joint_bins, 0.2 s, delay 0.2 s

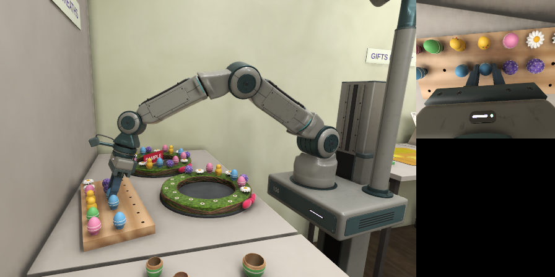R joints -1 53 -18 68 28 46 -33, 765 -90 47, 31 4 -95, 13 -99 0, 27. Torso joints 466. Base. Camera 753 641 358, -37 -91 -19, -93 37 3

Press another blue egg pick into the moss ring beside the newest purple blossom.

128 120 126 127 125 136 130 33 128 128 128 128
